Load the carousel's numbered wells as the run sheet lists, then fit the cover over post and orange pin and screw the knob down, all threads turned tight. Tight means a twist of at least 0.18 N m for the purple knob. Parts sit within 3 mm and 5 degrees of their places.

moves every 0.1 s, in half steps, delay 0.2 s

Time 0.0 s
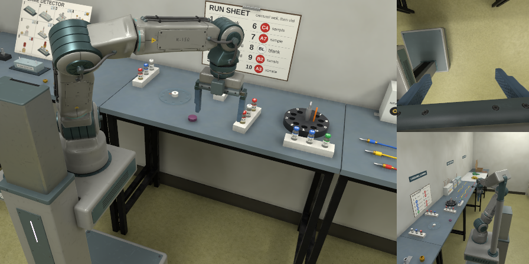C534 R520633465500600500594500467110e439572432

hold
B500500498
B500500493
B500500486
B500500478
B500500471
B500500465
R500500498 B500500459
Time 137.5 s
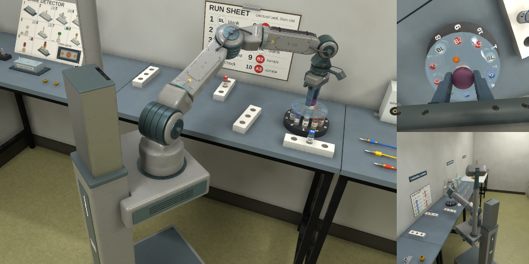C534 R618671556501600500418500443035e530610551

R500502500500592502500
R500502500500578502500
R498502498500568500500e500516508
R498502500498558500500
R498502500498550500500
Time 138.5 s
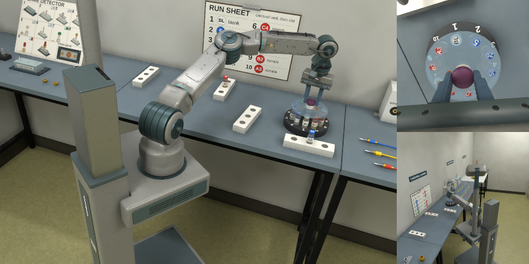C534 R619671556500600499413501550035e530616553

R498502498500504500540
R498502498500502500540
R496502497500502500540
R496502497500502500540
R496502497500502502540
R498500500500502500531
hold
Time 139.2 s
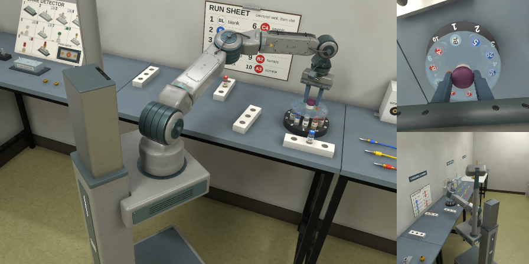C534 R618671556500600500414501551064e530616553

R500494500
R500466498
R500434498
R491408492e497464483
R478402487
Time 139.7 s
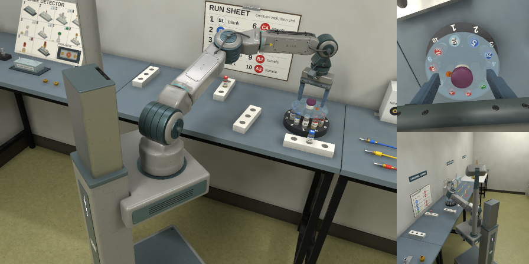C534 R618667556500600500414501551080e530612552

R459408479
R446420473
R449440471
R460462477
R478482487e481490504
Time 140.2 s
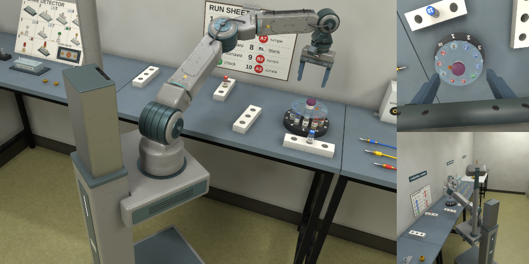C534 R609644551501600500414501551080e521600550

hold
hold
hold
hold
hold
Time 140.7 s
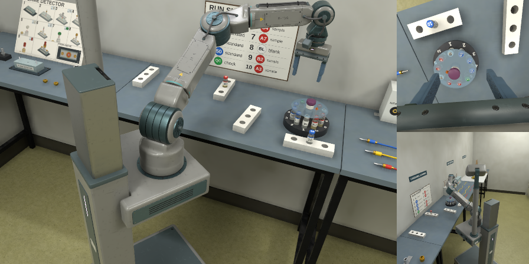C534 R605640549500600500414500551080e519598550

hold
hold
hold
hold
hold
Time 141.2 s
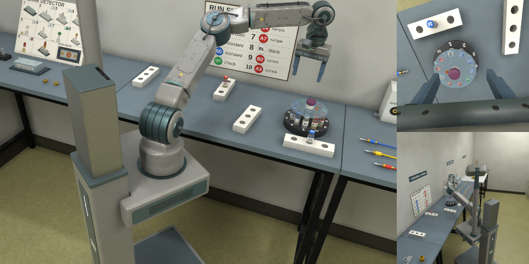C534 R605640549500600500414500551080e519598550

hold
hold
hold
hold
hold
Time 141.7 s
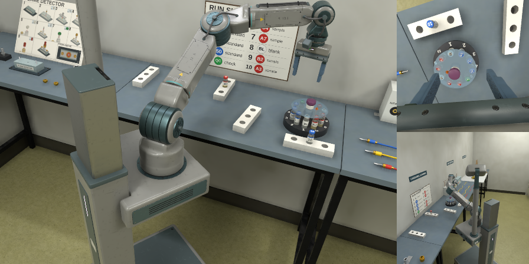C534 R605640549500600500414500551080e519598550

done
